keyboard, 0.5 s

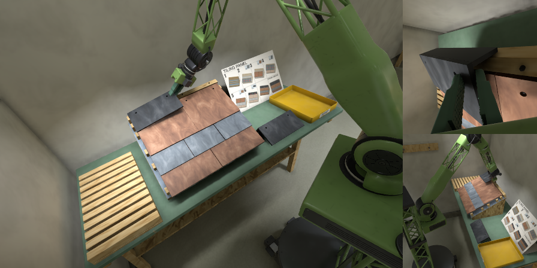R -221 464 852, -70 71 -8, 53 60 60, 19. Camera 712, -10 65 75, 99 15 0

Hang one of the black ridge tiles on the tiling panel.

> a1 f18 w8 x19
